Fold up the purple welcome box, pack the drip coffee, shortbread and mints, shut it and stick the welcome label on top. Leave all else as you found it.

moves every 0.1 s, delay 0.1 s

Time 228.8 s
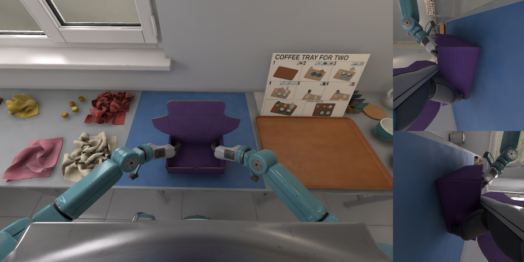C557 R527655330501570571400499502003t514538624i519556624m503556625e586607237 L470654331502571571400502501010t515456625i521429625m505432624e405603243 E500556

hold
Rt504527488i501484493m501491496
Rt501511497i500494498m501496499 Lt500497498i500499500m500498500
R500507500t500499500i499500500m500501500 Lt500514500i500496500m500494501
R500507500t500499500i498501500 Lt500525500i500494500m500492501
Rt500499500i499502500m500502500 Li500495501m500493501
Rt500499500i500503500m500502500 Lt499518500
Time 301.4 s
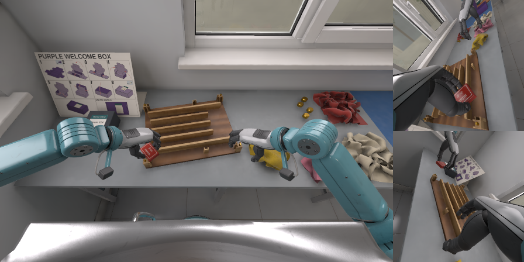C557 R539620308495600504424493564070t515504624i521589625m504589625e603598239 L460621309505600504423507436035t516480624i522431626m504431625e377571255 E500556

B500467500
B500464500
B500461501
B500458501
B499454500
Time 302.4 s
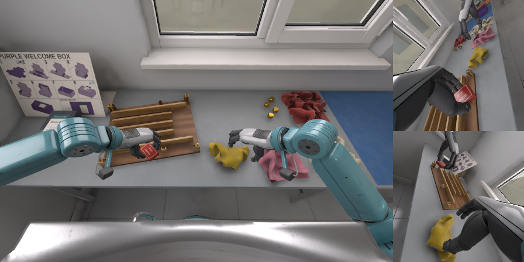C557 R539620308495600504424493564070t515504624i521589625m504589625e606598239 L460621309505600504423506436035t516480624i522431626m504431625e380571255 E500556

B500439501
B500437501
Lt500484497 B500435500
B499434500
B499432500
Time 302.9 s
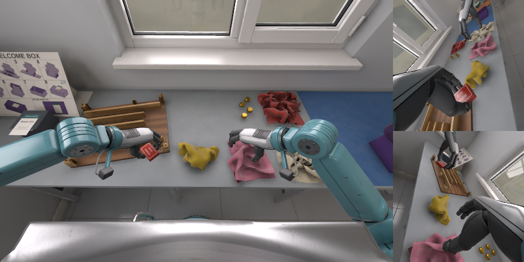C557 R539620308495600504424493564070t515504624i521589625m504589625e606598239 L460620309505600504423506436035t516481624i522431626m504431625e381571255 E500556

B500430500
B500429501
B500429501
B500428500
B500427500
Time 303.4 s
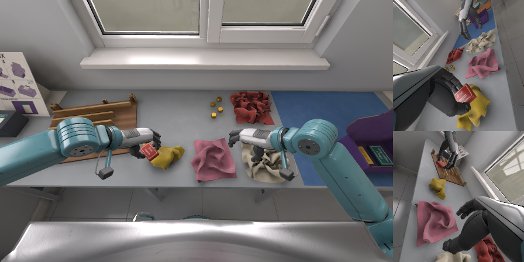C557 R539620308494600504424493564070t515504624i521589625m504589625e607598239 L460620309505600504423506436035t516481624i522431625m504431625e381571255 E500556

B499427500
B499427500
B500427501
B500427501
B500427500
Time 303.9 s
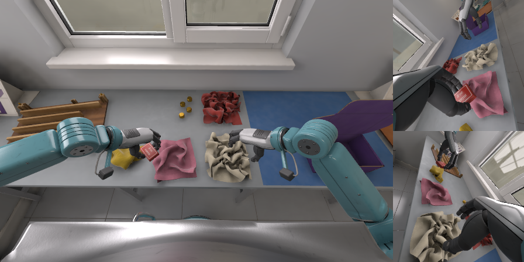C557 R539620308494600504424493564070t515504624i521589625m504589625e603598239 L460620309505600504423506436035t516481624i522431625m504431625e377571255 E500556

B500427500
B500429500
B499430500
B499431501
B500432501
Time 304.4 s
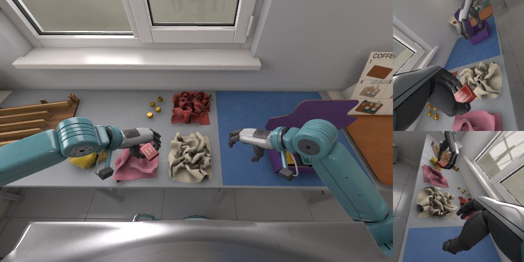C557 R539620308495600504424493564070t515504624i521589625m504589625e606598239 L460620309505600504423506436035t516481624i522431625m504431625e381571255 E500556

B500434500
B500436500
B500438500
B500440500
B500442500
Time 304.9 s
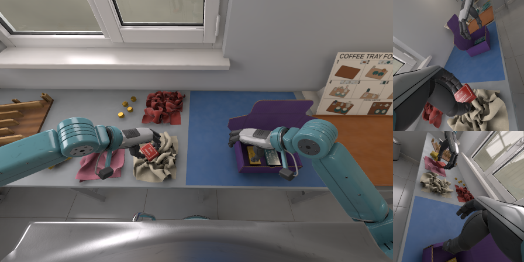C557 R539620308494600504424493564070t515504624i521589625m504589625e603598239 L460620309505600504423506436035t516481624i522431625m504431625e377571255 E500556

B500444501
B499447501
B499450500
B500453500
B500456500
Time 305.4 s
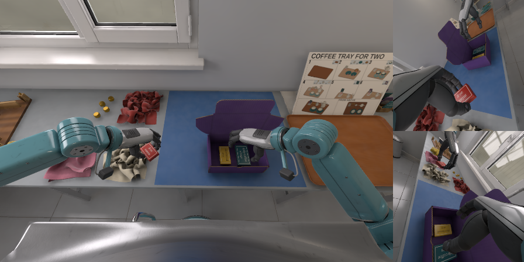C557 R539620308494600504424493564070t515504624i521589625m504589625e602598239 L460620309505600504423506436035t516481624i522431625m504431625e377571255 E500556

B500459500
B500462500
B500465500
B500468500
B500472500
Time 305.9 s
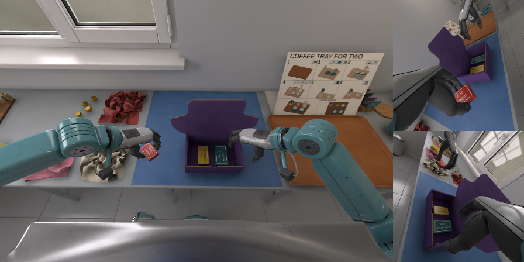C557 R539620308494600504424493564070t515504624i521589625m504589625e602598239 L460620309505600504423506436035t516481624i522431625m504431625e377571255 E500556

B500476500
B500480500
B500483501
B500487501
B500490500
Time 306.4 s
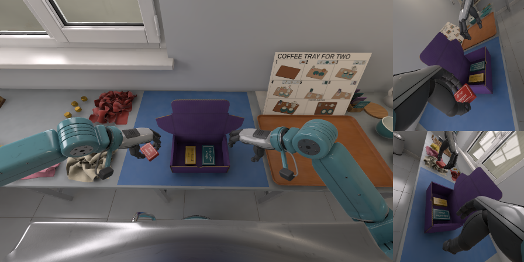C557 R539620308494600504424493564070t515504624i521589625m504589625e602598239 L460620309505600504423506436035t516481624i522431625m504431625e377571255 E500556

B500494499
hold
hold
R502500500500499500500t500502500i500499500m500499500 L501500500500501500500
R514499501501494501500t500507500i500493500m500494500 L510502502500505500500
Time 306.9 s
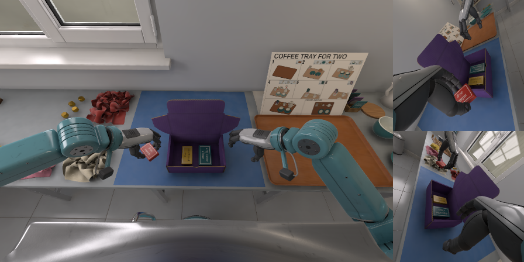C557 R539620308494600504423493564070t515504624i521589625m504589625e603598239 L460620309505600504423506436035t516481624i522431625m504431625e377571255 E500556

R529499501501488502500t500512500i500488500m500488500 L520504505500510501500
R540498502501484503500t500512500i500488500m500488500 L529506508499514502500
R545497503502482503500t500511500i500488500m500488500e528474495 L536508509499518502500
R542497503502483503500t500509500i500495500m500495500 L541509511500520502500
R533497502502486503500t500502500i500495500m500495500 L545510512500521501500
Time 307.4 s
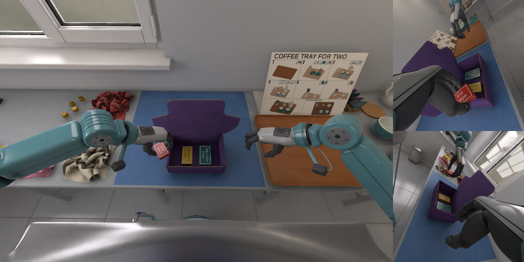C557 R557619309489599505410488543041t515518624i521574625m504574625e617586236 L474624312503600502410504456035t516481624i522431625m504431625e390578269 E500556

R519498501501492501500t500502500m500497500 L548509513499522501500
Rt500499500i500499500m500499500 L548509514499523502500
Rt500506499i500496499m500499499 L547509515500520502500
R500500500t499500500i500499500m500500501 L544511513500516501500
Rt500505499i500496499m500498499 L536515510500509500500
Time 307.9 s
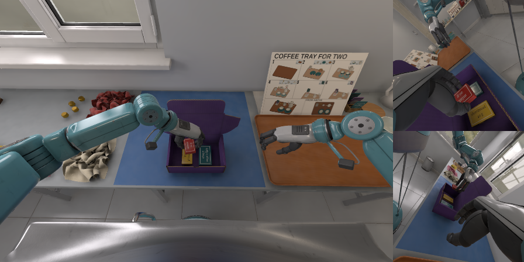C557 R564619309487599505407486533033t515523624i521570625m504571625e619584236 L499629319500600500400500494035t516481624i522431625m504431625e415581287 E500556

Rt500500501i500501500m500499500 L526518507500503500500
Rt500504500i500498500 L514513503
Rt500499501i500502501
Rt500499500 L500500500
hold
